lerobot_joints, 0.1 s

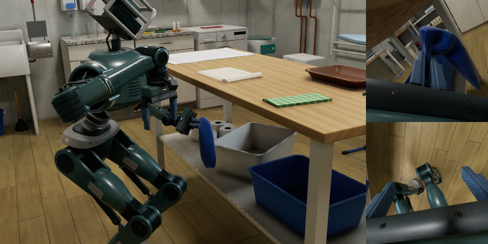R joints 100 68 -74 127 -72 107 -98, 330 -267 548, 0 0 -100, -34 -94 0, 110. L joints -51 31 -6 134 21 16 -56, 309 184 385, 92 -39 8, -21 -63 -74, 7. Torso joints 180. Camera 860 -1364 944, -36 88 -31, 93 37 -5
{"right_j1.pos": 99.9, "right_j2.pos": 68.5, "right_j3.pos": -74.4, "right_j4.pos": 127.2, "right_j5.pos": -71.7, "right_j6.pos": 106.9, "right_j7.pos": -98.2, "right_grip.pos": 100, "left_j1.pos": -50.9, "left_j2.pos": 30.6, "left_j3.pos": -6.0, "left_j4.pos": 133.9, "left_j5.pos": 21.4, "left_j6.pos": 16.4, "left_j7.pos": -55.6, "left_grip.pos": 7, "t1.pos": 180.0}

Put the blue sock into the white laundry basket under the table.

{"right_j1.pos": 99.8, "right_j2.pos": 68.5, "right_j3.pos": -74.4, "right_j4.pos": 127.2, "right_j5.pos": -71.7, "right_j6.pos": 106.9, "right_j7.pos": -98.2, "right_grip.pos": 100, "left_j1.pos": -50.2, "left_j2.pos": 30.5, "left_j3.pos": -1.2, "left_j4.pos": 131.9, "left_j5.pos": 20.3, "left_j6.pos": 15.0, "left_j7.pos": -57.0, "left_grip.pos": 4, "t1.pos": 180.0}
